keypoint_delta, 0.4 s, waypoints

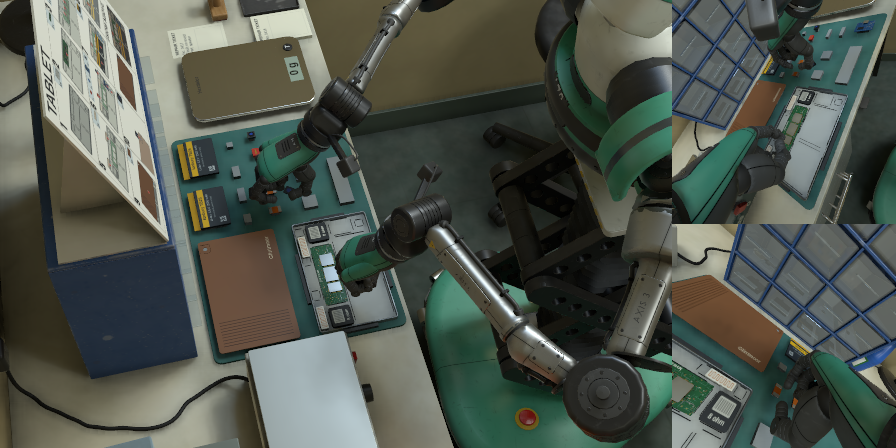R -70 1339 992, 0 100 0, -97 0 -23, 8, tips 17 31 107, 18 64 108, 7 43 73, -10 40 64, -21 40 57. L 78 1303 812, 23 97 -7, 92 -24 -30, 0, tips 32 -78 94, 29 -110 121, 5 -41 64, -10 -38 59, -22 -37 55. Base. Camera 1370, 1 82 58, 100 -1 0

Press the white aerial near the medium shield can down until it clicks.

R457498603498500499507500501t500500500i500500500m499500501r500500501l501500502 L459517553480507507479503506t500500500i500500500m500500500r500501500l501500500 B500500500
